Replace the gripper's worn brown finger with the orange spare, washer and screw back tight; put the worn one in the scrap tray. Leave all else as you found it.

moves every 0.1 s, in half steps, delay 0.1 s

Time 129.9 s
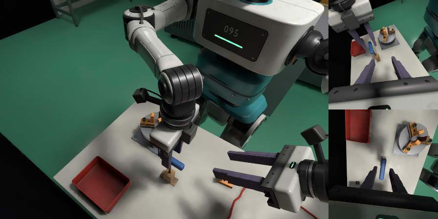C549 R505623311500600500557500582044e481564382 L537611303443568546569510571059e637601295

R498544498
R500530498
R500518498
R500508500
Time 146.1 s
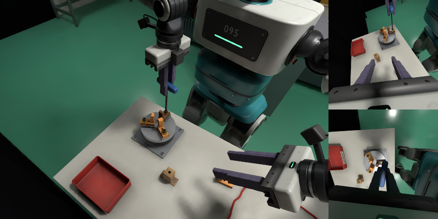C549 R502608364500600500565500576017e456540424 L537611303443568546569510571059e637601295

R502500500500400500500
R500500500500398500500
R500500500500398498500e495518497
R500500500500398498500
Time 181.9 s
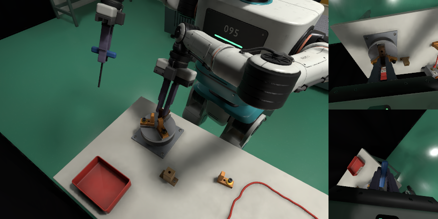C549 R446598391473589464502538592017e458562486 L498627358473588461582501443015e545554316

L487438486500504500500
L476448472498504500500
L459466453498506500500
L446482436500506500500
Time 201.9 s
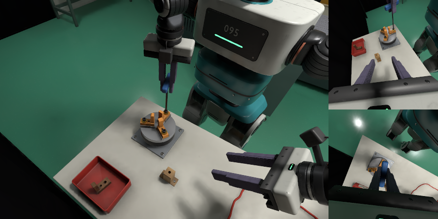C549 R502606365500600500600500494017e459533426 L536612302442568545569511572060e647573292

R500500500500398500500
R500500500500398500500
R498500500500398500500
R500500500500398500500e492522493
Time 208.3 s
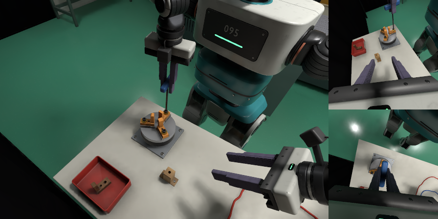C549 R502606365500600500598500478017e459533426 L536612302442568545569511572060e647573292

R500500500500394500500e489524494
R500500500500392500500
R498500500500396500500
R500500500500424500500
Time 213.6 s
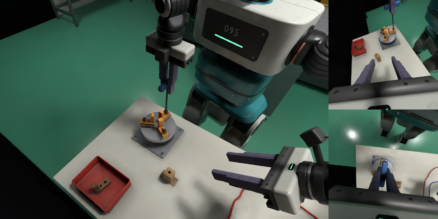C549 R502606364500600500586500449017e460532426 L536611302442568545569511572060e647573292

R500500500500394500500
R500500500500392500500
R500500500500392500500
R498500500500392500500e493522495
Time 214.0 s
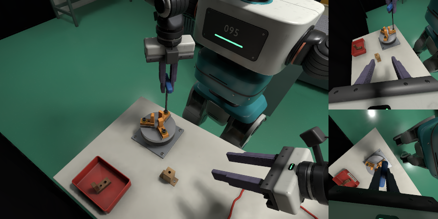C549 R502606364500600500592500539017e456540424 L536612302442568545569511572060e647573292

R498500500500392500500
R500500500500392502500
R500500500500392502500
R500500500502392500500e496520491
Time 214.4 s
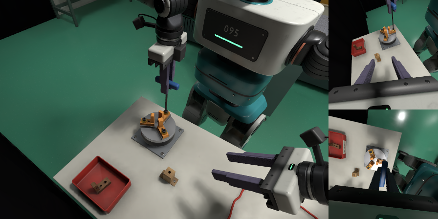C549 R502606364500600499542501591017e455544423 L536612302442568545569511572060e647573292

R500500498502392500500
R500500498500392500500
R500500500500392500500
R500500500500392500500e499514494
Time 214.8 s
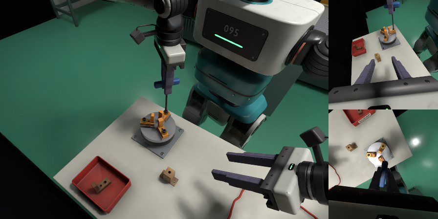C549 R502606364500600500452500588017e454551421 L536612302442568545569511572060e647573292

R502500500500394502500
R502500500500394502500
R500500500500392500500
R500502500500398500500
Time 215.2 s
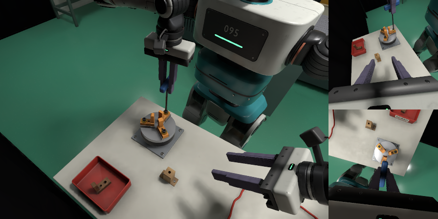C549 R502606364500600500406500534017e454553420 L536612302442568545569511572060e647573292

R500508500500438500500
R500512500500480500500
R500510500
R500504500500500500500
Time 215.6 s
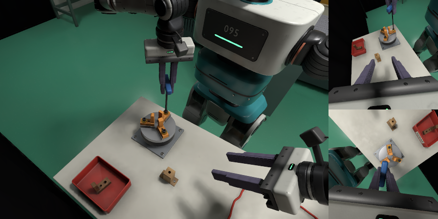C549 R502608364500600500401500486017e453557419 L536612302442568545569511572060e647573292

hold
hold
R500500500500544500500e499486506
R500500500500588500500
R500502500500600500500
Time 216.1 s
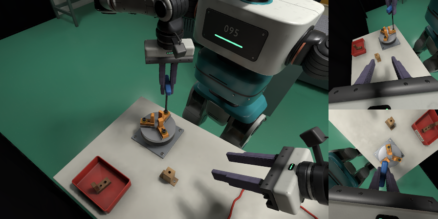C549 R502608364500600500400500509017e453555419 L536611302442568545569511572060e647573292

R500500500500600500500
R498500500500602500500
R498500500500602498500e502478510
R500500502500600500500
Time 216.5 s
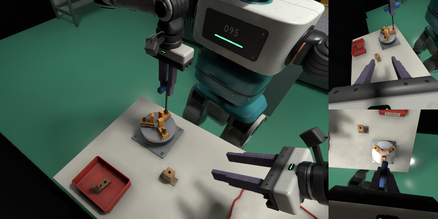C549 R502608364500600500428500570017e453553420 L536612302442568545569511572060e647573292

R500500502500600500500
R500500502500602500500
R500500500500602500500e506476507
R500500500500602500500
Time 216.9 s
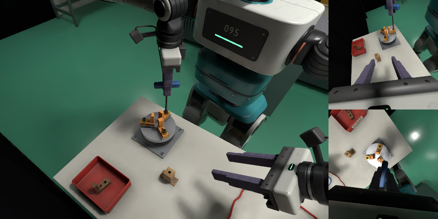C549 R502608364500600500508500600017e454547422 L536612302442568545569511572060e647573292

R500500500500602500500
R500500500500600500500
R500500500500600500500e508474507
R500500500500602500500
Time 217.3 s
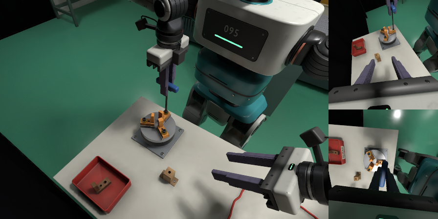C549 R502608364500600500569500572017e455544423 L536612302442568545569511572060e647573292

R502500500500602500500
R502500500500602500500
R502500500500602500500
R500500500500600500500e513470505
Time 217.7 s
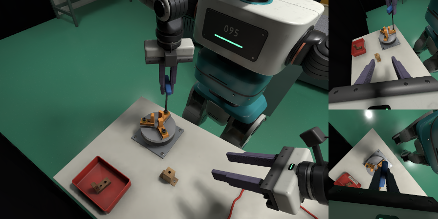C549 R502608364500600500600500491017e457537425 L536612302442568545569511572060e647573292

R500500500500600500500
R500500500500602500500
R500500500500592500500
R500494500500542500500
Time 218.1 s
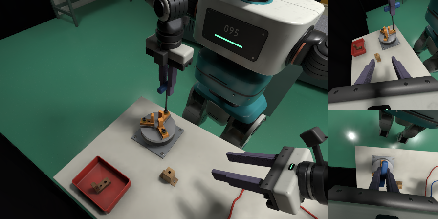C549 R502608364500600500572500431017e460532426 L536612302442568545569511572060e647573292

R500488500500484502500
R500488500500436500500
R500496500500406500500
R498500500500394500500e489522496
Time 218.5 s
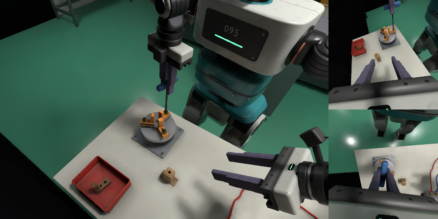C549 R502607364500600500574500433017e460532426 L536612302442568545569511572060e647573292

R500500500500392500500
R500500500500392500500
R500500500500394500500
R500500500500394500500
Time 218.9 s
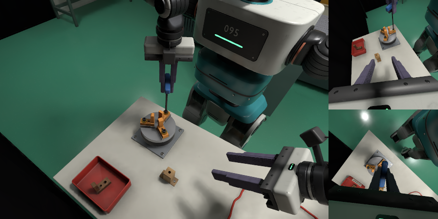C549 R502607364500600500598500520017e456540424 L536612302442568545569511572060e647573292

R500500500500392500500e493522495
R498500500500392500500
R500500500500392500500
R500500500500392502500
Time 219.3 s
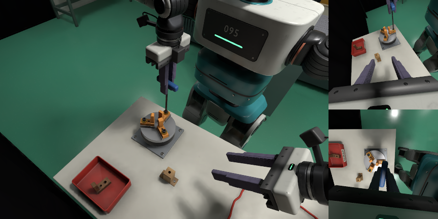C549 R502607364500600500560500580017e455544423 L536612302442568545569511572060e647573292

R500500500500392502500e496518493
R500500500502392500500
R500500500502392500500
R500500498500392500500e498516492
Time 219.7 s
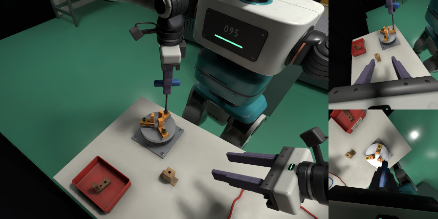C549 R502607365500600500471500596017e454551421 L536612302442568545569511572060e647573292

R500500498500392500500
R502500500500392500500
R500500500500392500500
R500500500500392502500e498496502
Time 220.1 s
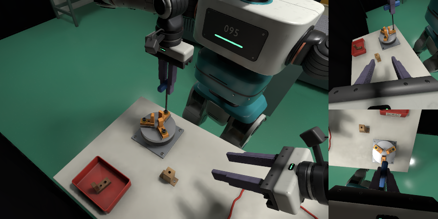C549 R502607364500600500415500552017e453554420 L536612302442568545569511572060e647573292

R500500500500400502500e501486504
R500506500500440500500
R500512500500480500500
R500510500
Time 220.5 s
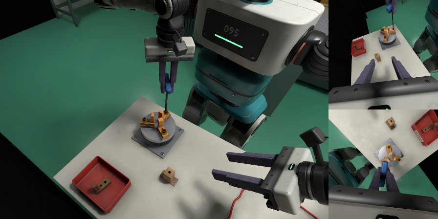C549 R502608364500600500401500486017e453554420 L536612302442568545569511572060e647573292

R500504500500500500500
hold
hold
hold
R500500500500544500500
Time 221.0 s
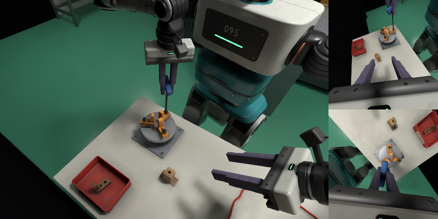C549 R502608364500600500401500486017e453555420 L536612302442568545569511572060e647573292

R500500500500588500500
R500500500500600500500e502480508
R500500500500600500500
R500500500500600500500
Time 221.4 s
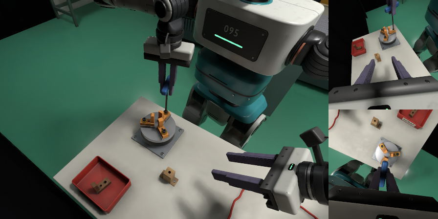C549 R502608364500600500407500537017e454552420 L536612302442568545569511572060e647573292

R500500500500602500500e502476510
R500500502500602500500
R500500502498600500500
R500500502500600500500
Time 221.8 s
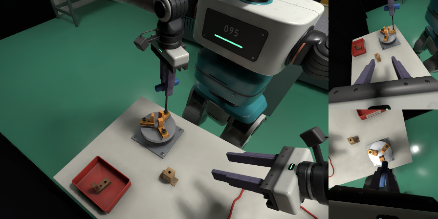C549 R502608364500600500470500595017e455546422 L536611302442568545569511572060e647573292

R500500500500602498500
R500500500500602500500e506476507
R500500500500602500500
R500500500500602500500
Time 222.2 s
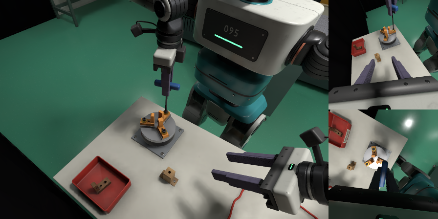C549 R502608364500600500537500593017e455543423 L536612302442568545569511572060e647573292

R500500500500600500500e508474509
R500500500500600500500
R502500502500602500500
R502500500500602500500
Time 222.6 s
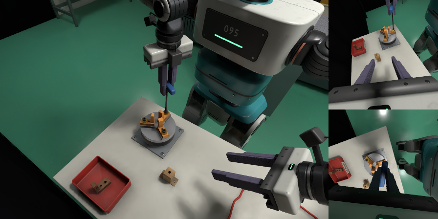C549 R502609364500600500592500540017e457538425 L536612302442568545569511572060e647573292

R500500500500602500500e513470505
R500500500500602500500
R502500500500602500500
R502500500500600500500
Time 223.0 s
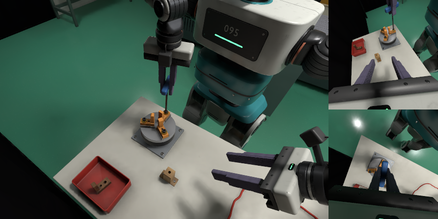C549 R502609364500600500593500463017e460532426 L536611302442568545569511572060e647573292

R500500500500590500500e517472505
R500494500500542500500
R500488500500484500500
R500486500500436500500
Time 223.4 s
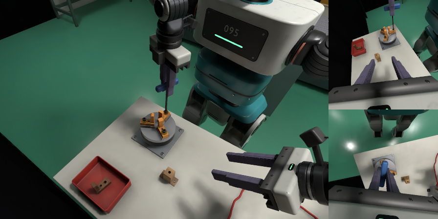C549 R502608364500600500560500420017e462527427 L536612302442568545569511572060e647573292

R500496500500406500500
R498500500500394500500
R498500500500394500500e487526495
R500500500500394500500
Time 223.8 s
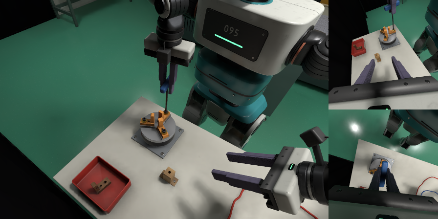C549 R502607364500600500595500468017e459532426 L536612302442568545569511572060e647573292

R500500500500392500500
R498500500500392500500
R500500500500392500500e492522493
R500500500500392502500
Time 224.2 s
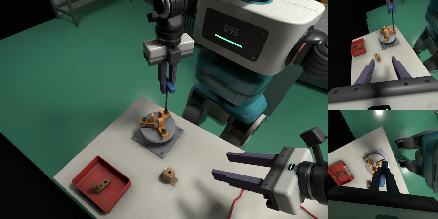C549 R502607365500600500587500549017e457539425 L536612302442568545569511572060e647573292

R500500500500392502500
R500500500500392500500
R500500500500392500500e495520495
R500500500500392500500
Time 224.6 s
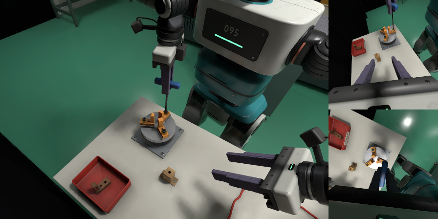C549 R502607364500600500523500597017e455544423 L536612302442568545569511572060e647573292

R500500498502392500500
R500500498502394502500
R500500500500394502500e498520490
R500500500500392500500
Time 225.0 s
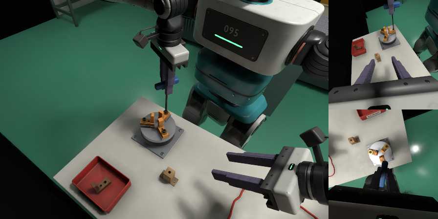C549 R502607364500600500435500576017e454550421 L536612302442568545569511572060e647573292

R500500500500392500500e497514497
R500500500500392500500
R502502500500400500500
R502508500500438500500
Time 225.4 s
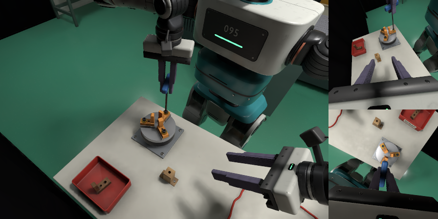C549 R502607364500600500401500513017e453553420 L536611302442568545569511572060e647573292

R500512500
R500508500500496500500
R500504500
hold
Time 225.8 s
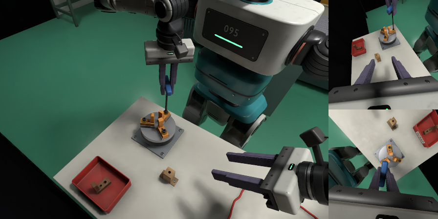C549 R502609364500600500401500485017e453556419 L536612302442568545569511572060e647573292

hold
R500500500500544500500
R500500500500588500500
R500500500500600500500e502478508
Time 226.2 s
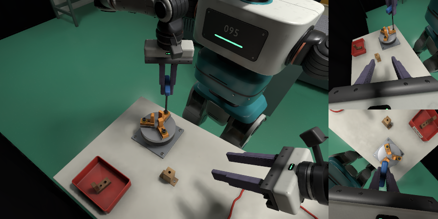C549 R502609364500600500402500519017e453555420 L536612302442568545569511572060e647573292

R500500500500600500500
R500500500500602500500
R500500500500602500500
R498500500500600498500e504476509
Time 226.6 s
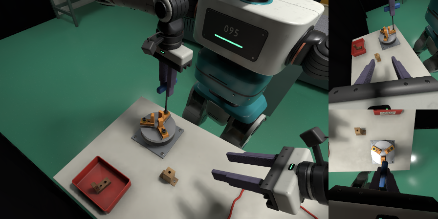C549 R502609364500600500436500576017e454551420 L536612302442568545569511572060e647573292

R500500502498600498500
R500500502498602500500
R500500500500602500500
R500500500502602500500
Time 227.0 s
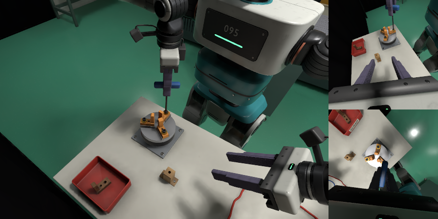C549 R502609365500600499508501600017e454546423 L536611302442568545569511572060e647573292

R500500500500602500500
R500500502500602500500e508472509
R500500500500602500500
R500500500500600500500
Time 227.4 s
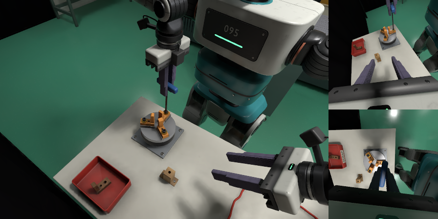C549 R502609365500600500582500557017e456540424 L536612302442568545569511572060e647573292

R502500500500600500500
R502500500500602500500
R502500500500602500500e513470505
R500500500500602500500
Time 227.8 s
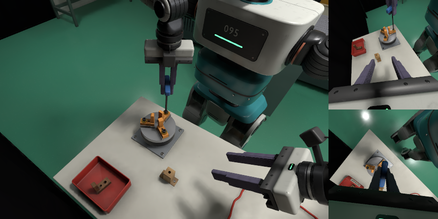C549 R502609364500600500600500492017e457537425 L536612302442568545569511572060e647573292

R500500500500602500500
R500500500500600500500
R502500500500590500500
R500494500500542500500
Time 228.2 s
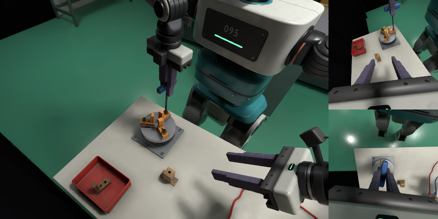C549 R502609364500600500566500425017e460531426 L536612302442568545569511572060e647573292

R500488500500484500500
R500488500500436500500e496508499
R500496500500406500500
R498498500500396500500
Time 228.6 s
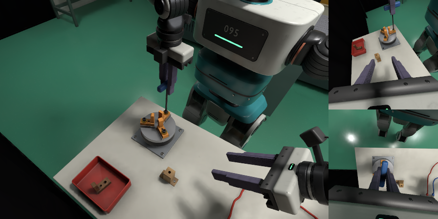C549 R502607364500600500581500441017e460530426 L536611302442568545569511572060e647573292

R498500500500394500500
R500500500500394500500
R500500500500394500500e491522494
R500500500500392500500
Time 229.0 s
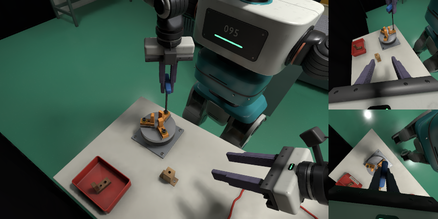C549 R502607365500600500598500519017e457537425 L536611302442568545569511572060e647573292

R500500500500392500500
R500500500500392500500
R498502500500400500500e495518495
R500508500500440500500
